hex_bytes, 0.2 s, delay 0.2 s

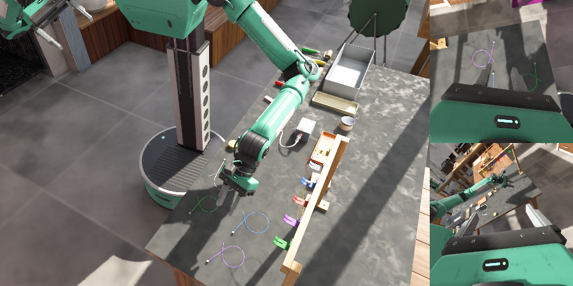R -400 427 831, 77 47 -43, -61 35 -71, 110. L 39 824 502, -36 80 -48, -66 14 74, 46. Camera 945, 0 73 68, 100 0 0

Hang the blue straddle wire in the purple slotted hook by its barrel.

8008008008008008000006AA72C9218069546F8957
